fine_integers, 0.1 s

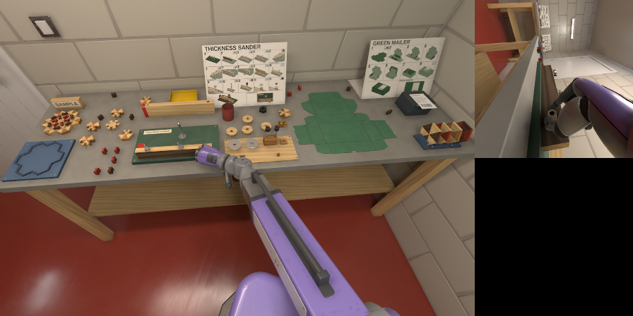R 520 534 43, 58 57 -58, -38 82 43, 2, tips 15 32 122, 16 65 123, 7 33 72, -8 29 66, -17 31 58. Base. Camera 26 197 781, 57 20 -80, 33 -94 0
52031,53414,4341,-2576,22794,7308,197,1469,3193,12232,1559,6496,12262,668,3286,7164,-780,2917,6635,-1735,3052,5849,0,0,0

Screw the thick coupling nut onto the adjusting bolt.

52080,53413,4446,-4354,22454,3294,1273,1477,2342,12130,1460,7205,12262,668,3436,7814,-797,2916,6943,-1735,3103,6200,-3,-1,-1
